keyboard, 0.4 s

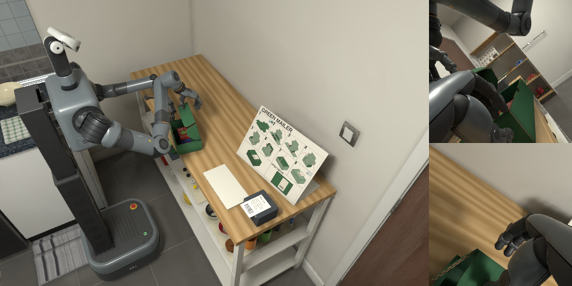R -133 1058 1329, -8 100 -3, 95 8 30, 50, tips 17 12 124, 26 78 125, 6 78 125, -15 79 121. L -256 1179 1368, 30 79 -53, -38 61 70, 24, tips 16 -27 123, 25 -67 125, 6 -67 125, -13 -41 67. Base. Camera 2113, 0 71 70, 100 0 0

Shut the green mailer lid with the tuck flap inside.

R> d4 f1 w1 x6 thumb 0 2 0 L> x4
